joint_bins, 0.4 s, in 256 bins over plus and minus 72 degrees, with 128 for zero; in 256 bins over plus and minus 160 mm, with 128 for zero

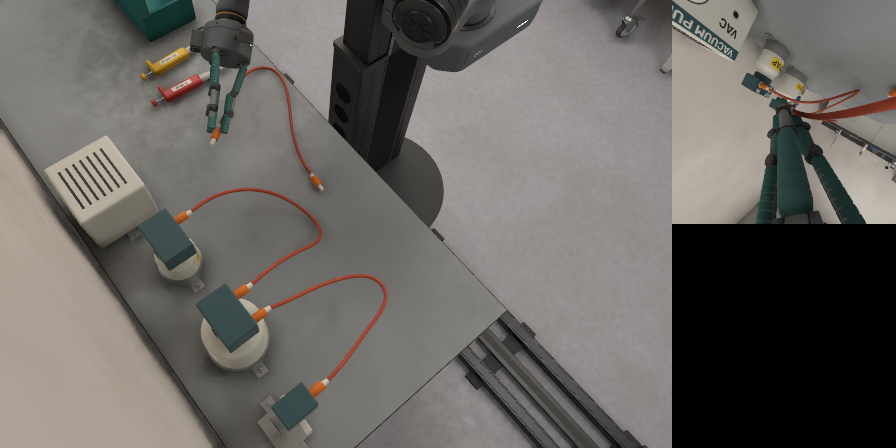R joints 73 84 71 86 -88 -97 155, -70 -505 163, 67 -67 -32, -4 40 -91, 18. Torso joints 805. Base. Camera 533 -759 1064, -29 31 -91, 63 77 6

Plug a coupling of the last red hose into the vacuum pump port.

120 137 134 139 147 142 119 0 128 128 128 128
